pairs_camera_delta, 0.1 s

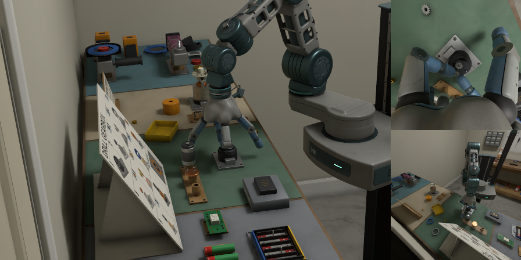R 76 52 1804, 6 91 41, 15 40 -91, 10, tips 0 -14 127, 102 0 153, 0 15 127, -103 0 153. Base. Camera 838, -6 -91 -41

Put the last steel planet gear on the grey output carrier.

position x=+0 y=+0 z=+0 grip=+7 thumb thumb_x=+0 thumb_y=-3 thumb_z=+0 index index_x=+16 index_y=+0 index_z=-10 middle middle_x=+0 middle_y=+3 middle_z=+0 ring ring_x=-16 ring_y=+0 ring_z=-10
